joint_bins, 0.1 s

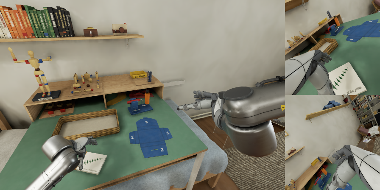R joints -39 135 49 144 -151 68 13, 543 -250 414, 78 53 -33, 57 -82 3, 104, tips 9 -10 133, 25 112 135, 6 113 135, -11 113 131. L joints 22 36 -30 115 26 -75 34, 621 208 63, 3 -8 -100, -97 23 -4, 104, tips 8 19 128, 25 -121 129, 7 -122 130, -12 -122 127. Torso joints 786. Base. Head -8 29. Camera 145 -13 671, 87 -12 -48, -13 -99 0

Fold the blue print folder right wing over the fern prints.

128 128 128 128 128 128 128 255 128 128 128 128 128 128 128 128 128 128 128 128 127 130 127 125 134 134 119 255 128 128 128 128 128 128 128 128 128 128 128 128 128 128 128 128 128 128
